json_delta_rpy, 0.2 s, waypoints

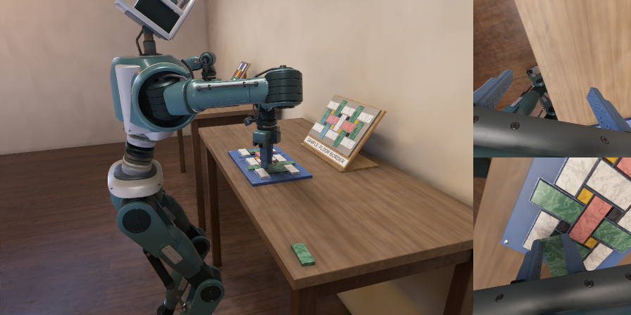R 369 -128 53, 0 -1 -100, 74 67 0, 29. L 293 411 152, 0 1 -100, 86 -50 0, 110. Base. Camera -15 -1125 485, 25 90 -36, 96 -28 -3

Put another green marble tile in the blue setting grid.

{"right": {"position": {"x": -21.7, "y": 68.8, "z": 0.0}, "rotation": {"roll": 0.3, "pitch": 0.3, "yaw": 18.4}, "grip": 0.01}, "left": {"position": {"x": -0.1, "y": 0.5, "z": 0.2}, "rotation": {"roll": 0.0, "pitch": -0.2, "yaw": -0.2}}, "base": {"forward": 0.1, "left": -0.4, "turn_left": 0.0}}
